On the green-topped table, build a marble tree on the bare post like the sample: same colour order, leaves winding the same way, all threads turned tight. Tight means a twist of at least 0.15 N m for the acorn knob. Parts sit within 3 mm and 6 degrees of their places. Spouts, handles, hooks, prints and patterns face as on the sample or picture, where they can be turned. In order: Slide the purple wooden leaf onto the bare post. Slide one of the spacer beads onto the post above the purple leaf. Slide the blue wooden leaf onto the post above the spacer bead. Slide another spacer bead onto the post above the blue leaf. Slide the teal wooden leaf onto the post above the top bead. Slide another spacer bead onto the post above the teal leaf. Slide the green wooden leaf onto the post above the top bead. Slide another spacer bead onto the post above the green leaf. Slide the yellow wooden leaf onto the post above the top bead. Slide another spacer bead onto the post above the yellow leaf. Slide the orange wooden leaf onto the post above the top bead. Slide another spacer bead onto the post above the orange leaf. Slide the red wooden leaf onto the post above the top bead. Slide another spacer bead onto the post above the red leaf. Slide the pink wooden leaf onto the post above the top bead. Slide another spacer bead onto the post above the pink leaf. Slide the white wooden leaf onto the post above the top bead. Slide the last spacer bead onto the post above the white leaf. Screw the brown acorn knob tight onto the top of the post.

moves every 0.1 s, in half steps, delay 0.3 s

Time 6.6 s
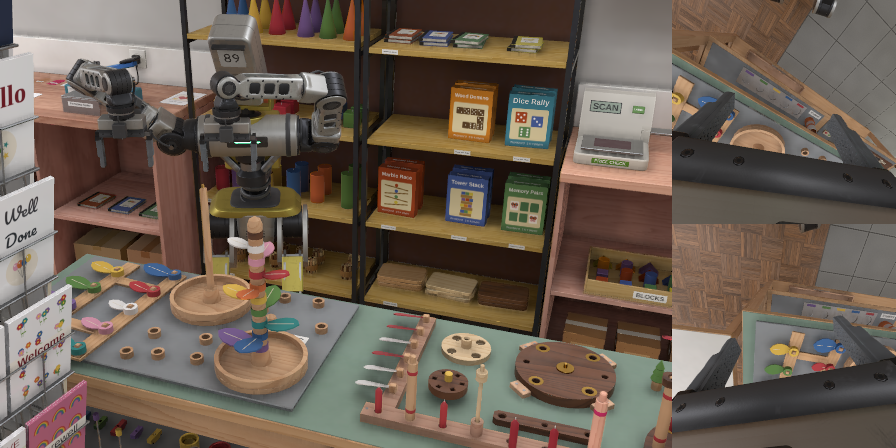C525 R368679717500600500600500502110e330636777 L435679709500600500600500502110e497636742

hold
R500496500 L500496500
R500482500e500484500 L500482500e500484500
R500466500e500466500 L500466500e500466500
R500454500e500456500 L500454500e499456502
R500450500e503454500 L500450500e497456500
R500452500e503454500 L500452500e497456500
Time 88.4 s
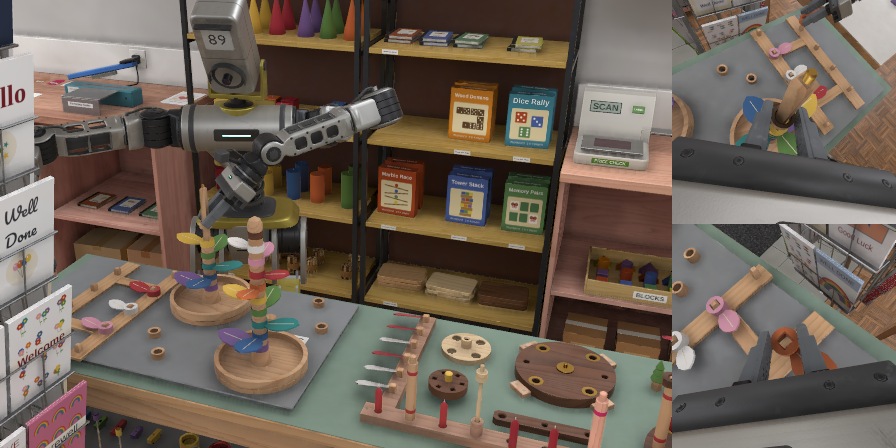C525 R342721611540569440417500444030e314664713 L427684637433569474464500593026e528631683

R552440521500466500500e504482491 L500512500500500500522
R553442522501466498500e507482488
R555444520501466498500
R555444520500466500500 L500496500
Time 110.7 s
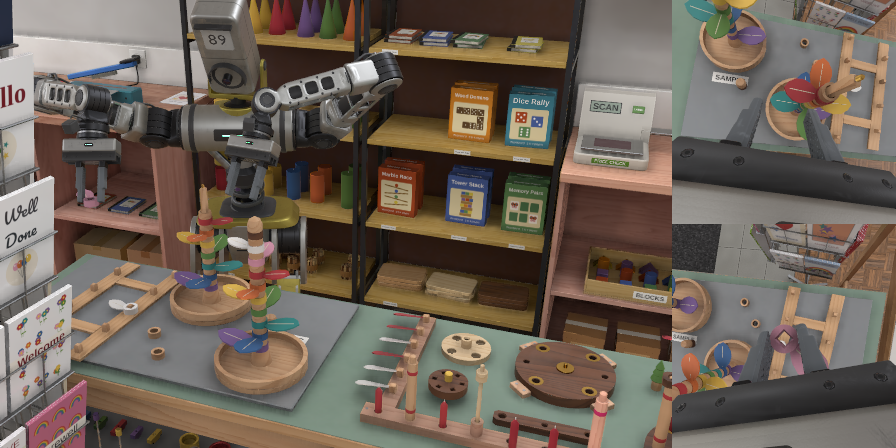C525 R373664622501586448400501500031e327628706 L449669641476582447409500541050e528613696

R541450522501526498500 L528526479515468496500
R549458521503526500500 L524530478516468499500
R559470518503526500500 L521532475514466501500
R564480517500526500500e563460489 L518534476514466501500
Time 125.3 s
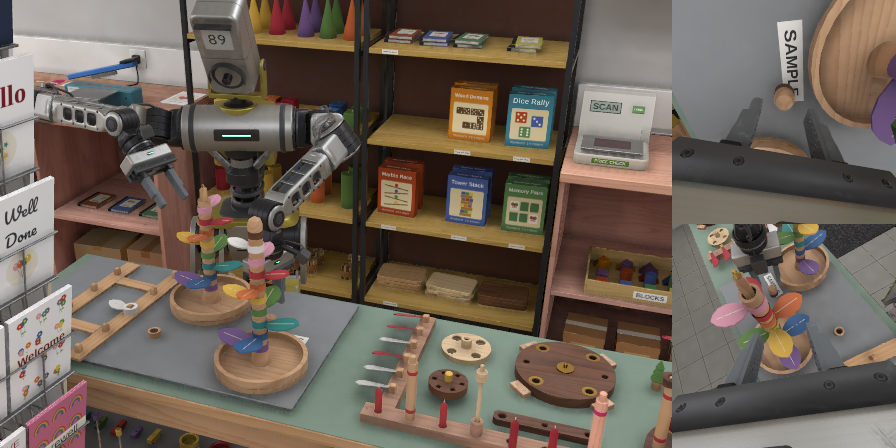C525 R411673641556568454437499422052e322635707 L465721610500600500438500422050e503646669

R451588472
R456590472
R459590472
R460590473e500528490
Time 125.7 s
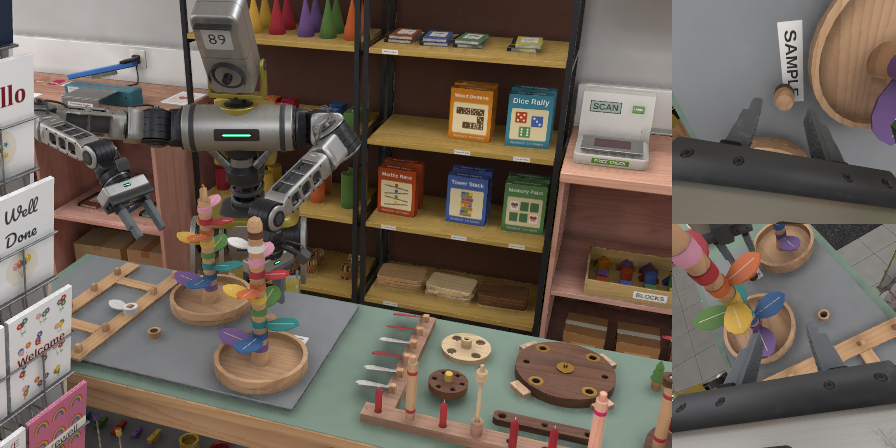C525 R398691636556568454437500423052e316646712 L465721610500600500438500422050e503646669

R463584476e504522488
R470576480
R479558485
R487538491
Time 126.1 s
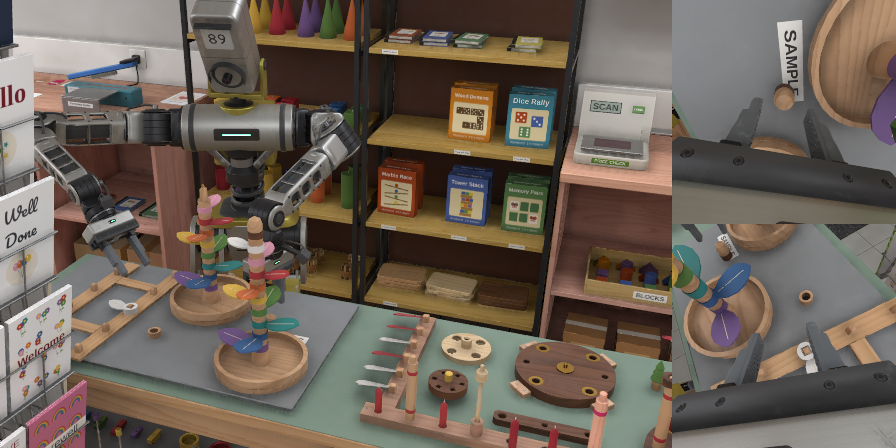C525 R389710630556568454437500423052e315653711 L465721610500600500438500422050e503646669

R492518497
R498506499
hold
hold
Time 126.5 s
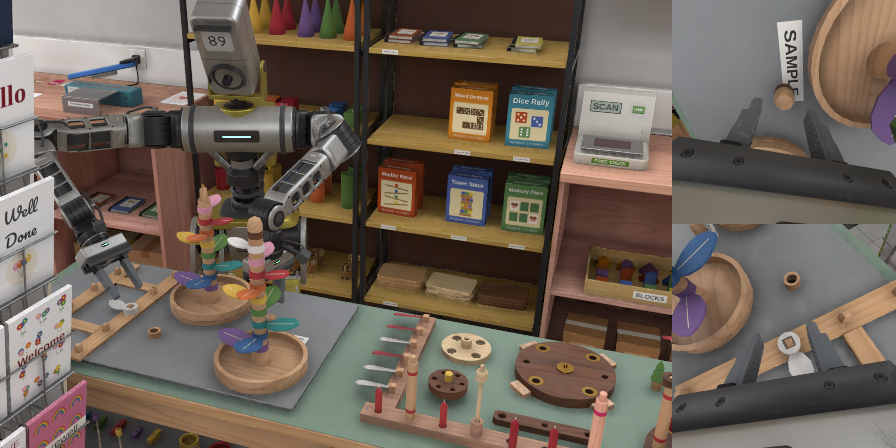C525 R385722627556568454437500423052e316658709 L465721610500600500438500422050e503647669

R504516498
R508532496
R506540495
R502534497499500502500
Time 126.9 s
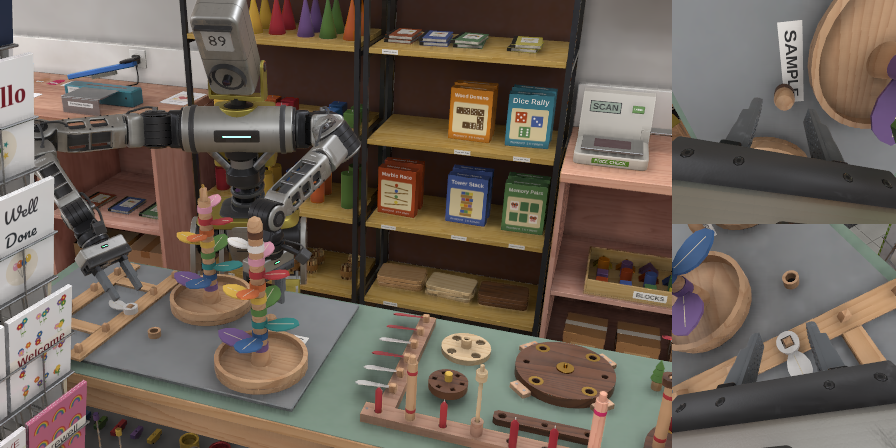C525 R385722627556568453436500423052e316658708 L465721610500600500438500422050e503647669

R501522498
R500514500
R500506500
hold
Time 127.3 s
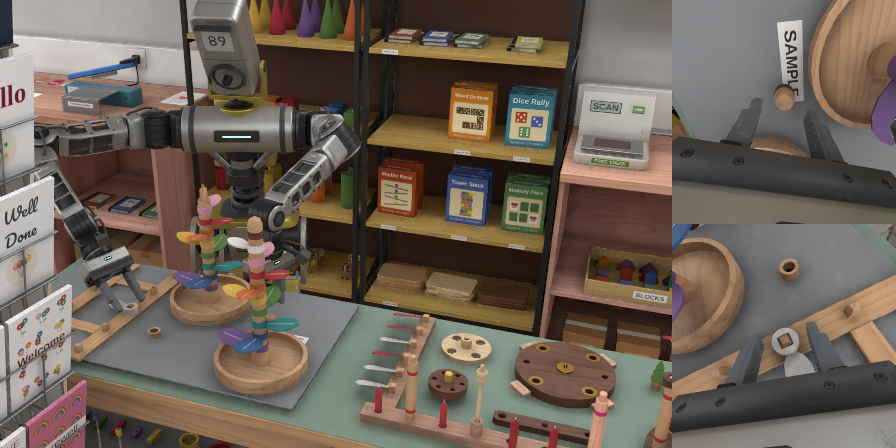C525 R386729626556569453437499423052e318660705 L465721610500600500438500422050e503647669

hold
R500500500500500500460
R500500500500500500460
R500500500500500500464
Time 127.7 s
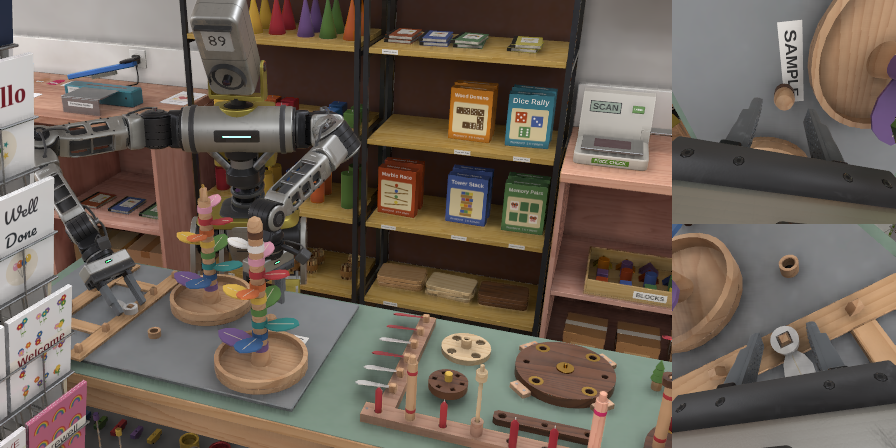C525 R386731626556569453437499423052e318661705 L465721610500600500438500422050e503647669

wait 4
R500494500
R500486500503500500500
R500472500
R502456501500500500500
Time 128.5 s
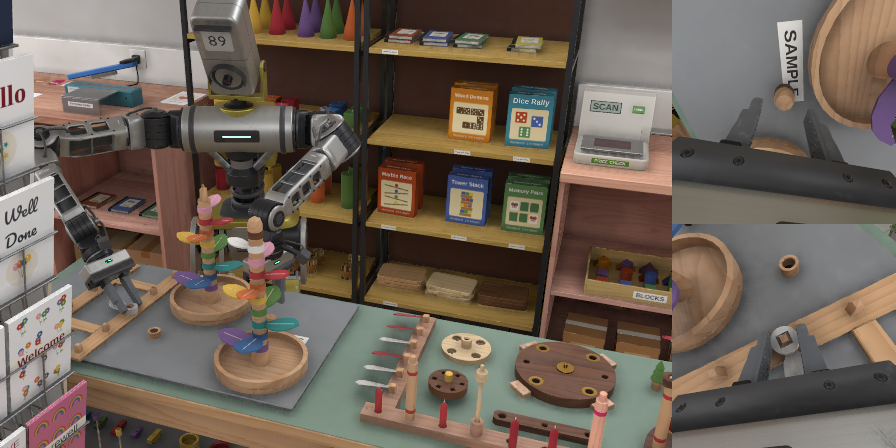C525 R386731626556569453437499423030e318661705 L465721610500600500438500422050e503647669

R512438504
R524424508
R535414513500498500500e501460506
R541410518500496500500e501460506
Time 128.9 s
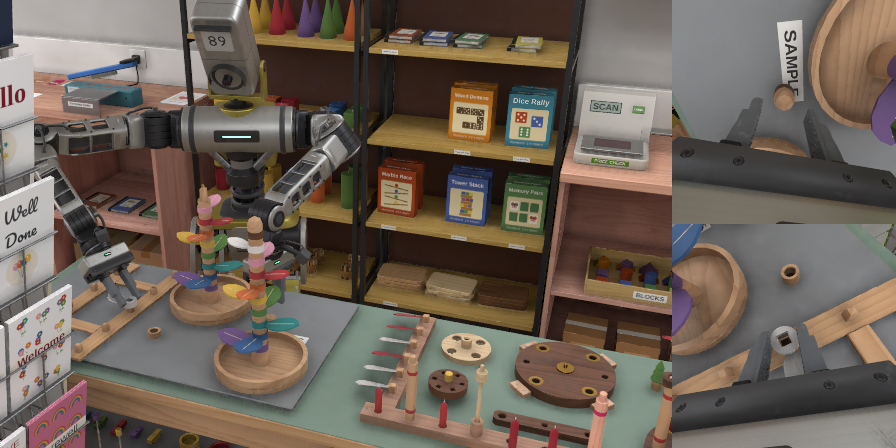C525 R386725626556569454437500423030e317659706 L465721610500600500438500422050e503647669

R545408520500494500500e506460502
R546410522501494498500
R545410523
R543408522500498500500
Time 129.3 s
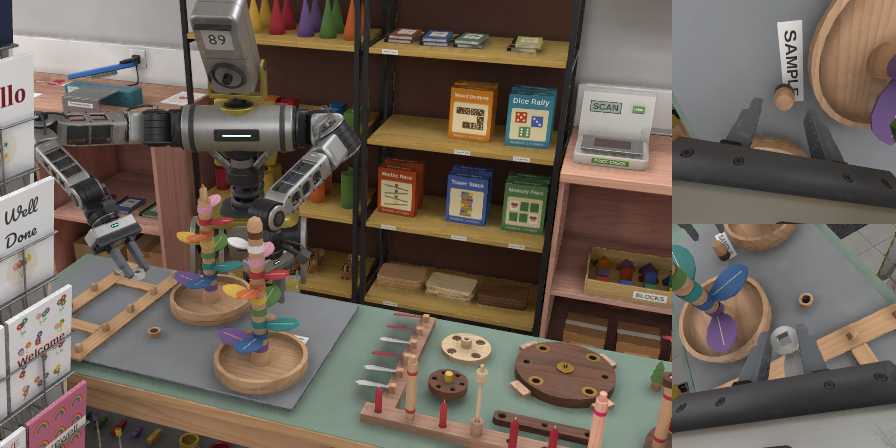C525 R393707629556569454438499422030e317651708 L465721610500600500438500422050e503646669

R543408519500498500500
R544408518500496500500
R543408516e520454493
R543408516e523452492
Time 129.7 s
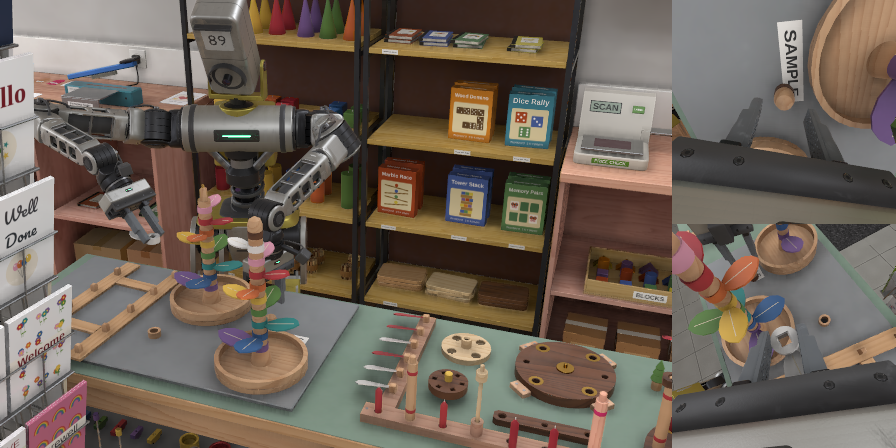C525 R402688634558569456440500420030e319643708 L465721610500600500438500422050e503647669

R541416515e525456493
R538428513500498500500e525462493
R531446508
R524464505
